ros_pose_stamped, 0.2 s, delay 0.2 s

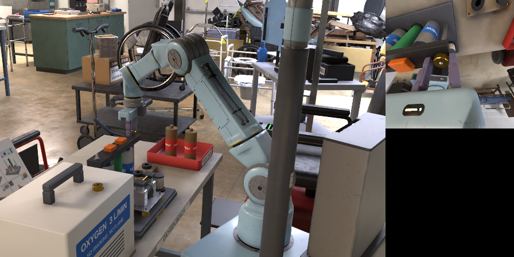R 630 -43 239, -1 0 -100, 37 -93 -1, 34. Base. Camera -419 925 735, 59 -74 -32, -77 -64 4
pose: {position: {x: 0.6304, y: -0.0435, z: 0.2391}, orientation: {x: -0.982, y: -0.190, z: 0.007, w: 0.002}}
gripper: {position: 0.0339}
base: {forward: 0.0000, left: 0.0000, turn_left: 0.000}

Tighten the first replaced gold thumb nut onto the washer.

pose: {position: {x: 0.6407, y: -0.0330, z: 0.2393}, orientation: {x: -0.793, y: -0.610, z: 0.001, w: 0.005}}
